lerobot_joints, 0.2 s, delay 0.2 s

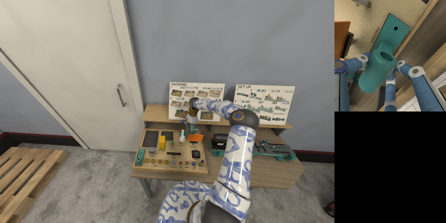R joints 28 59 51 81 -50 63 32, 609 13 121, 1 -2 -100, 100 1 1, 20, tips 0 -42 146, 4 4 146, -5 4 146. Torso joints 581. Base. Head 4 42. Camera 24 157 813, 74 5 -67, 7 -100 0
{"j1.pos": 28.2, "j2.pos": 58.7, "j3.pos": 51.3, "j4.pos": 81.4, "j5.pos": -49.6, "j6.pos": 63.4, "j7.pos": 31.8, "grip.pos": 14, "thumb_x.pos": 0.0, "thumb_y.pos": -42.4, "thumb_z.pos": 146.0, "index_x.pos": 4.4, "index_y.pos": 3.8, "index_z.pos": 146.1, "middle_x.pos": -5.2, "middle_y.pos": 3.9, "middle_z.pos": 145.8, "t1.pos": 581.3, "forward.pos": 0.0, "left.pos": 0.0, "turn_left.pos": 0.0, "pan.pos": 3.9, "tilt.pos": 42.0}

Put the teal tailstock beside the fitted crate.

{"j1.pos": 27.9, "j2.pos": 59.2, "j3.pos": 50.9, "j4.pos": 81.1, "j5.pos": -49.7, "j6.pos": 63.2, "j7.pos": 31.8, "grip.pos": 26, "thumb_x.pos": 0.0, "thumb_y.pos": -8.6, "thumb_z.pos": 134.1, "index_x.pos": -31.2, "index_y.pos": -17.5, "index_z.pos": 109.2, "middle_x.pos": 29.7, "middle_y.pos": -17.2, "middle_z.pos": 110.5, "t1.pos": 581.5, "forward.pos": 0.0, "left.pos": 0.0, "turn_left.pos": 0.0, "pan.pos": 3.9, "tilt.pos": 42.0}
